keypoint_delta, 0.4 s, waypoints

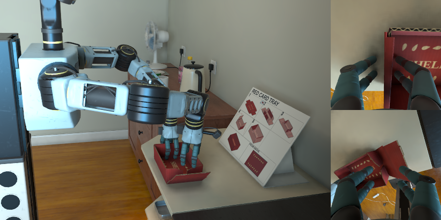R 100 528 1094, -2 97 25, -22 24 -95, 54, tips 19 -34 131, 19 36 131, -19 35 131, -19 -35 131. L 32 640 1351, 0 100 -1, 25 -1 -97, 38, tips 19 27 131, 19 -27 131, -19 -27 131, -19 27 131. Base. Camera 658, 1 31 95, 100 -3 0

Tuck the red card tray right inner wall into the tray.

R518507441459491508516498529t500502500i500497500m500496500r500503500 L500501500499499505501499496t500500500i500500500m500500500r500500500 B500500500
